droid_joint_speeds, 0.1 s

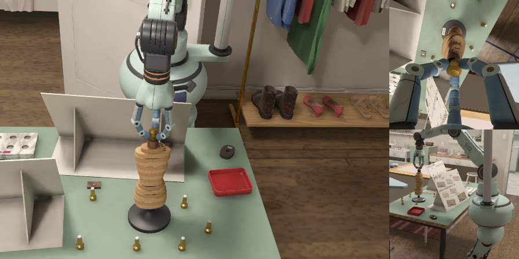R joints 8 35 68 1 72 4, 594 -80 300, 1 0 -100, 98 -20 1, 19, tips 0 -18 146, 15 9 147, -15 10 146. Torso joints 310. Base. Camera 1527 -155 991, -80 15 -58, 12 99 9

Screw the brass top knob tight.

[0.00, 0.00, 0.00, 0.01, -0.01, 1.98, 0.97, 0.000, 0.000, 0.000, 0.000, 0.000, 0.000, 0.000, 0.000, 0.000, 0.000, 0.000, 0.000, 0.00]
